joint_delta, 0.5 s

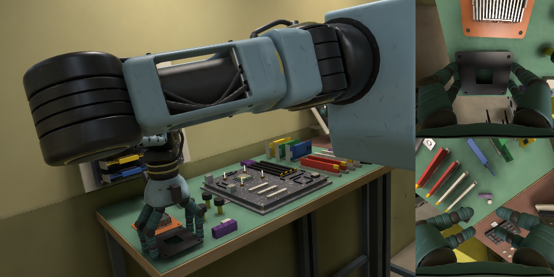R joints 94 72 -91 108 -88 92 -104, 445 -332 128, 0 0 -100, 76 -65 0, 30, tips 19 -23 109, 19 24 109, -19 23 109, -19 -23 109. L joints 78 89 -97 130 -103 76 -47, 338 330 16, 0 0 -100, 1 -100 0, 85, tips 19 50 131, 19 -52 131, -19 -52 131, -19 50 131. Torso joints 690. Base. Camera -227 592 350, 82 -54 -22, -57 -82 -11

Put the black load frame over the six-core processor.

R500500500500500500500499t500500500i500500500m500500500r500500500 L521491526511529538513484t500485500i500523500m500523500r500478500 B500500500
